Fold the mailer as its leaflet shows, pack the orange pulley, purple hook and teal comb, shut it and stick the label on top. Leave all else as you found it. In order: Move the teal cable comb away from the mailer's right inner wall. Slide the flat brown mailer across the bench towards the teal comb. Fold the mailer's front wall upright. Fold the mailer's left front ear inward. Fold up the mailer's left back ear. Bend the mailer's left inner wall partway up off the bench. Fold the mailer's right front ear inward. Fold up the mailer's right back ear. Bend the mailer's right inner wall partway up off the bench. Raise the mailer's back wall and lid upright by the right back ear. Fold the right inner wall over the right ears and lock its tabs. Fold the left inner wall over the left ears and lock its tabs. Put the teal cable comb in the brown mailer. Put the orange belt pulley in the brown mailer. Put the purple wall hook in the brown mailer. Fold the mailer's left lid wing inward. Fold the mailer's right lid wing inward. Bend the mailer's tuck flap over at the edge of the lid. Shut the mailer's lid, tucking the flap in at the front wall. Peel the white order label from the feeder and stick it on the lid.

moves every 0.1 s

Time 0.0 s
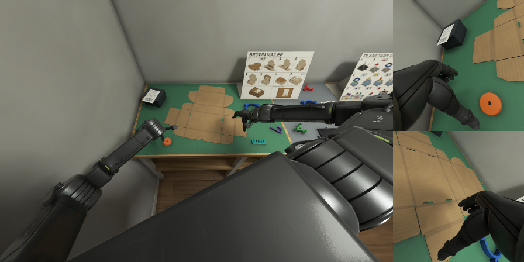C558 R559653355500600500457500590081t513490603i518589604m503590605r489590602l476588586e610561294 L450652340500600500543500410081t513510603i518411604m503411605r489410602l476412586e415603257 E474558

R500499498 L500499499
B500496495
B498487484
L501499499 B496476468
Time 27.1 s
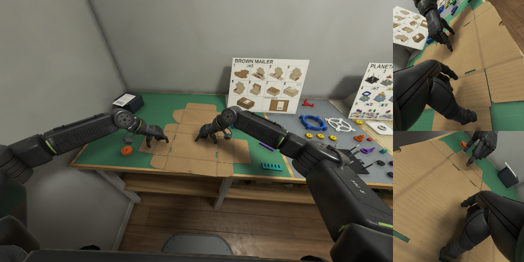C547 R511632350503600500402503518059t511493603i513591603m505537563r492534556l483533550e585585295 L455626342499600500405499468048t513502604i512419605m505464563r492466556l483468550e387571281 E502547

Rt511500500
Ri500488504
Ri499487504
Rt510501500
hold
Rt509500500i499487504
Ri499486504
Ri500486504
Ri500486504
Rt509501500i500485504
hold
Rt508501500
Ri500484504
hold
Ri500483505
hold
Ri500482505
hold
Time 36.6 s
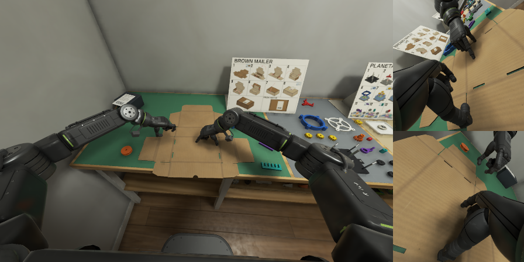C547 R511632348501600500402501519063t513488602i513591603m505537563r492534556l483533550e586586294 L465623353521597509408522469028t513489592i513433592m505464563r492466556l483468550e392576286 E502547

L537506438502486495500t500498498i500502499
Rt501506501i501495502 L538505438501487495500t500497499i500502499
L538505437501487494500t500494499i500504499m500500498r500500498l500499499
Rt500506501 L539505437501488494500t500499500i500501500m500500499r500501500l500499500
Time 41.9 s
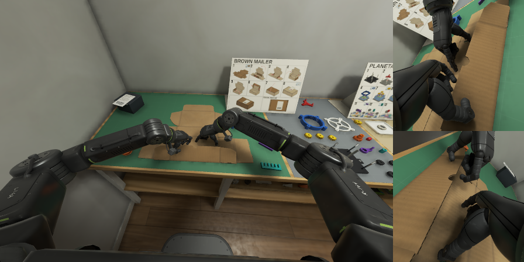C547 R511632349501600500402501520063t513489602i511591603m505537563r492534556l483533550e585586294 L483627337501600501428502430024t516486589i513435592m505464562r492466556l482467550e398586288 E502547

Ri506486505 L465497458511500489500t493500500
L458508454511500488500
Ri504485505 L452521464t500501501
Rt498506501 L451523484502501497500t502501501
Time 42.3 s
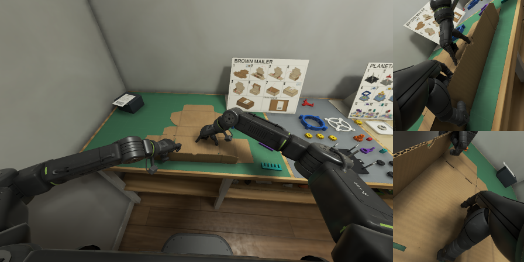C547 R511632349501600500402501520063t513488602i512590603m505537563r492534556l483533550e585586294 L472626325513598513430518431025t510486590i513435592m505462558r492466556l482467550e383582270 E502547

Ri505486504 L463518511496501503500m500502505
Ri505486504 L479510532491500507500t502500500m500503506
L501501544488501506500t501500500m500500504
Ri505485504 L519495543486501504500
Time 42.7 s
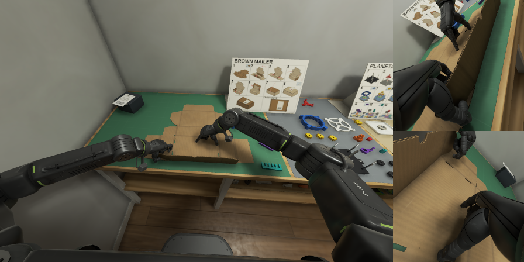C547 R511632348500600500402500520063t513488602i513590604m505537563r492534556l483533550e586586294 L463630330508599507429510431024t513487590i513435592m506465562r492466556l482467550e382579270 E502547

R501515498499499498500 L533494534485501499500m500499500
L542493522484501495500
L545493507484501491500e528507531
R501515497t497507501 L544495494486500489500t502497499
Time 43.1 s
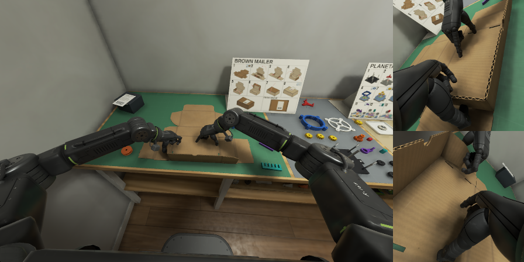C547 R511632349500600501402500520063t514488602i513589604m505537563r492534556l483533550e586586294 L474628338511599489428500431029t509491592i513435592m506463563r492465556l482467550e392582283 E502547

Ri504485504 L539499484488499489500t505495498
L533503477490499490500t510492497r500501499
L529507472491499490500t516490496
L525508472492498491500t520488496
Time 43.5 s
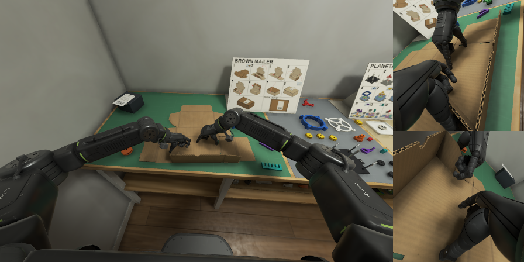C547 R511632348499600501402499520058t510490602i517585606m505537563r492534556l483533550e587586293 L485628332519595477427499432033t497494592i513435592m506461565r492466556l482467551e396584287 E502547

Rt501504501i500490502 L518508480495498492500t522487494
Ri497493501 L511507487497498494500t524486493m499503496
Rt504503501i495496501
Rt506502501i495498500 Lt520488492m499505496r500502499
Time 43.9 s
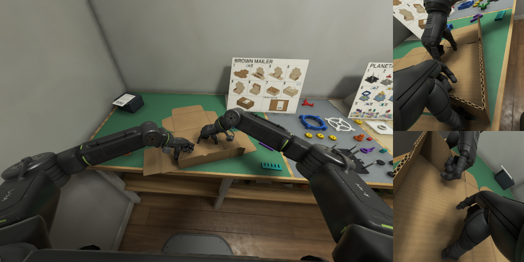C547 R511631348498600501402498519053t508493603i518580607m505537563r492534556l483533550e587586293 L488629327522594473426498432030t505490592i513435592m506459564r491465555l482467550e397586286 E502547

Ri495501499 Lt516490491m498505497
Rt508501501i496502499 Lt515491491m498505496
Rt508501501i497503499 Lm498505498r501501500
Rt509501500i498504498 Lt511493492m498506498
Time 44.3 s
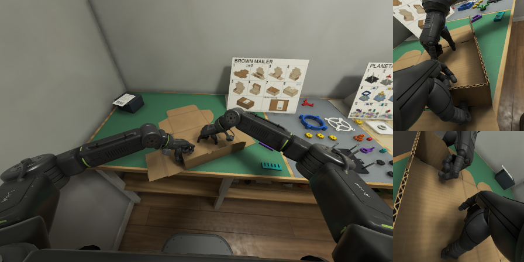C547 R511631348498600501402498519054t509493603i513581606m505537563r492534556l483533550e587586294 L488630326524593473426499432026t512486591i513435592m505461562r491467555l482467550e396586286 E502547

Rt510500500i499506498 Lt510493492
Ri500507498 Lt509494493m499506499
Rt509501500i500507497 Lm500505499r499499501
Ri501505498
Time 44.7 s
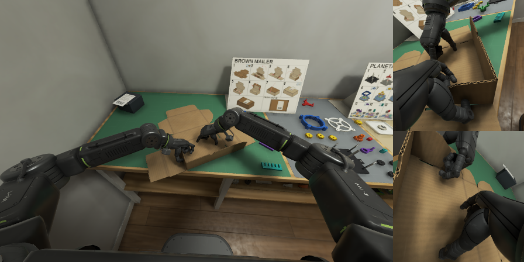C547 R511632348500600501402500519059t512491603i511587604m505537563r492534556l483533550e586586294 L488630326524593472426499432025t517486591i513435592m504462560r492467555l482467551e397586285 E502547

Ri501502499 L504500502m500504501
Rt508502501i501499501 Lt505494494m500504501
Rt506502500i501497501 Lt504495494m500504502
Ri502495502
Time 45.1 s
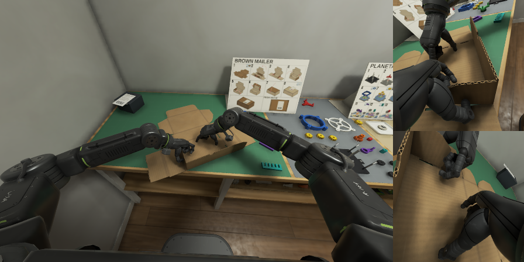C547 R511632348500600501402500519060t512490602i512588603m505537563r492534556l483533550e586586294 L489630326525593472427499432025t517486591i513435592m504462560r491467556l482467551e397586285 E502547

Ri502494502 Lt503495495m500505502
Rt505503501i502492503 Lt502495495m500505503
Ri502490503
Rt504503501i502489503 Lt502494495m501505504
Ri502488503 Lt501494495m501504505
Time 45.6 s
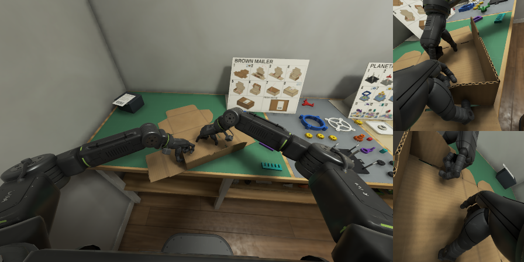C547 R511632348500600501402500519060t512490602i512588604m505537563r492534556l483533550e586586294 L489630326525593472427499432026t517487591i513435592m505463560r491467556l482467551e397586285 E502547

Ri503488503 L502500503501498499500
L498497519506498502500t500494495m500504506
L493493539512498506500t499494495
L487488554517499508500
